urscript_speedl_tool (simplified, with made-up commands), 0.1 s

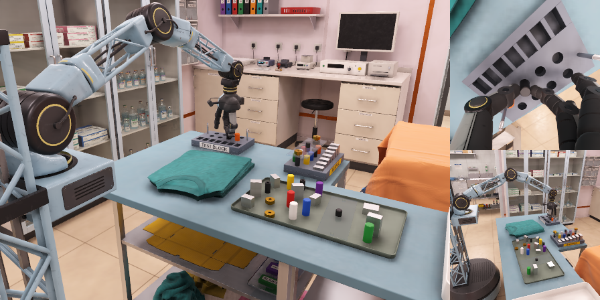R 19 468 1545, -2 100 5, -31 -5 95, 16, tips 0 -20 175, 30 94 176, 0 19 178, -30 95 176. Base. Camera 537, 0 34 94, 100 0 0

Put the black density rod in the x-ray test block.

speedl(in_tool([0.000, 0.000, 0.000, 0.00, 0.00, 0.00]), a=5)
rq_move(252)
set_thumb([0.000, -0.123, 0.049])
set_index([0.000, 0.000, 0.000])
set_middle([0.000, 0.188, 0.077])
set_ring([0.000, 0.000, 0.000])
set_base([0.000, 0.000, 0.00])
